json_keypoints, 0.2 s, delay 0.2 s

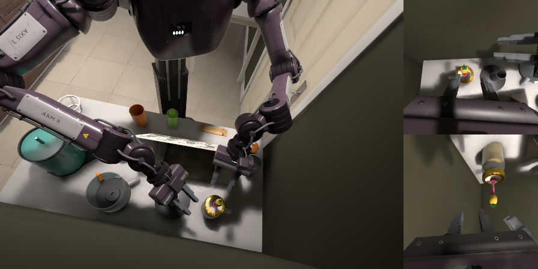R 555 -145 1018, 72 43 -55, -58 80 -13, 32. L 533 -31 1022, 43 -41 -80, -65 -76 4, 45. Base. Camera 610 -202 1606, -40 27 -88, 37 92 11
{"right": {"points": [468.8, -196.5, 1084.3, 570.1, -165.8, 1022.0, 539.4, -123.8, 1015.0]}, "left": {"points": [481.2, 18.7, 1118.5, 512.2, -55.1, 1023.5, 554.4, -6.3, 1021.2]}, "base": [0.0, 0.0, 0.000]}

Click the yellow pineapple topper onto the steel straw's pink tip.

{"right": {"points": [468.6, -196.1, 1084.2, 569.9, -165.4, 1021.8, 539.2, -123.4, 1014.8]}, "left": {"points": [452.7, 22.1, 1151.5, 494.3, -67.4, 1076.0, 538.1, -20.2, 1071.7]}, "base": [0.1, -0.1, 0.000]}
